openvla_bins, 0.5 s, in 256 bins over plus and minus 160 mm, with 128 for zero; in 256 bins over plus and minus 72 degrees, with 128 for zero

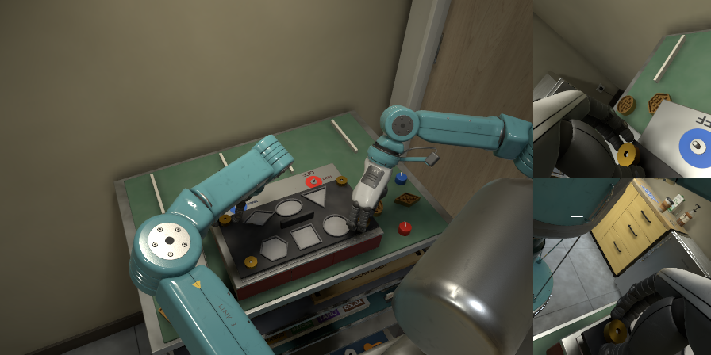R 213 91 928, 3 68 73, -64 58 -51, 29, tips 15 25 125, 24 69 125, 7 69 125. L -91 91 942, 3 68 73, 100 -5 0, 29, tips 15 -25 124, 24 -69 125, 7 -68 125. Base. Camera 1683, -3 -68 -73

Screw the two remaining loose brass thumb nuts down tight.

127 128 129 128 143 143 15 128 134 128 128 122 128 128 122 128 128 128 128 129 142 144 50 128 126 128 128 133 128 128 132 128 128 128 128
